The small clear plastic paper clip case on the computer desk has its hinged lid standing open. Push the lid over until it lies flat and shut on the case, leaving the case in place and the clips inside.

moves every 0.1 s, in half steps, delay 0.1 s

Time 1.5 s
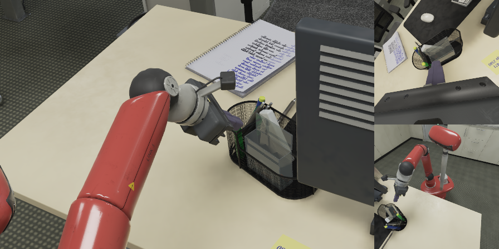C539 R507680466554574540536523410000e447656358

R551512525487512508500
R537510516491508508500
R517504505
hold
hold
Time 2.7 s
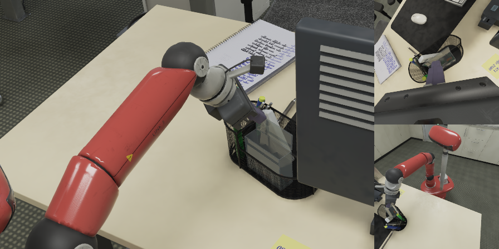C539 R516683470552580530529517406000e438661384

R502498500
R514502510
R528506521
R540512531
R544514533
R539520528
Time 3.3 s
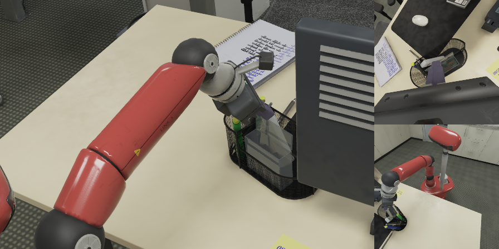C539 R522684475552580530528516406000e440663392

R527522517
R507522505
R492520491
R481516485
R479514483
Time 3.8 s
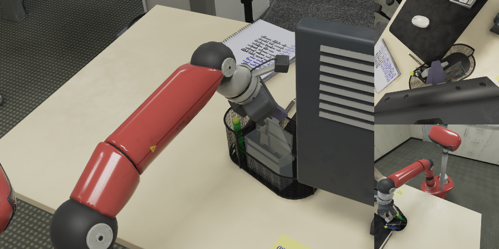C539 R527690479552580530529517406000e442666396

R479514483
R479518483
R481518485
R485518486
R488518492
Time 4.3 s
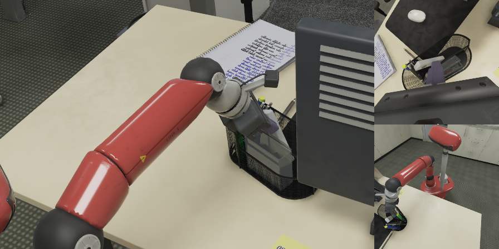C539 R522695475552580530529517406000e439662389

R493518493
R495514497
R497510496
R498508498
hold
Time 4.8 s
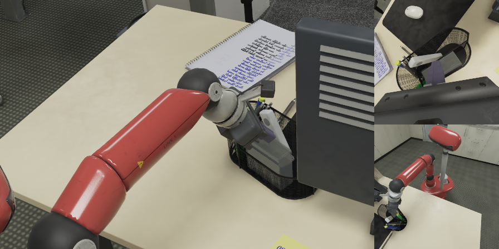C539 R520699474552580530529517406000e438661386

hold
R497488496
R493468495498500500540e497504507
R484440491500500500540e496500499
R471426483500500500540e496496489
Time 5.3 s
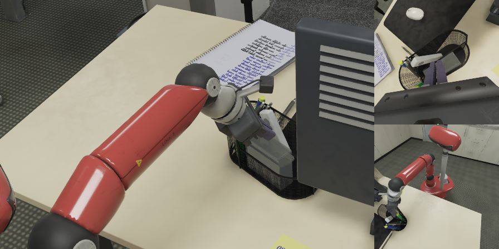C539 R520695473552580530529516406012e438662386

R459422473500500500540e497490472
R450434470500500500540e496488464
R454450472500500500540e496490466
R466468478500500500540
R479484487500500500533
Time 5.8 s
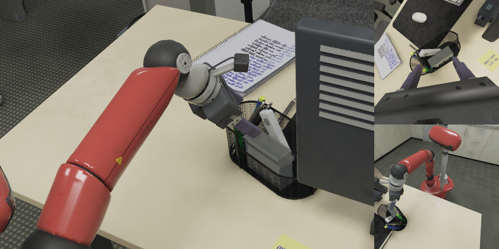C539 R509678467552580530529516406084e437659379

hold
hold
hold
hold
hold
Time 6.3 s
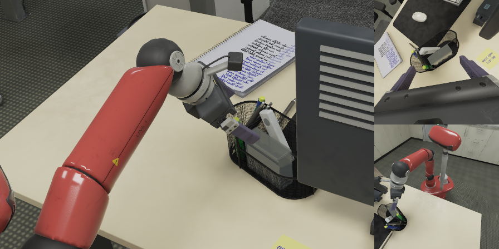C539 R507677466552580530529516406110e437659376

hold
hold
hold
hold
hold
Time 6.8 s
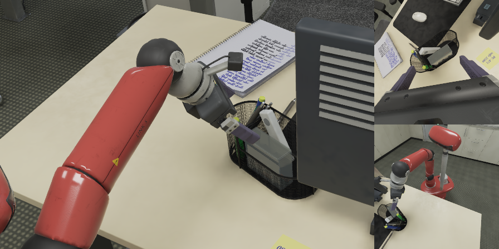C539 R507677466552580530529516406110e437659376

done
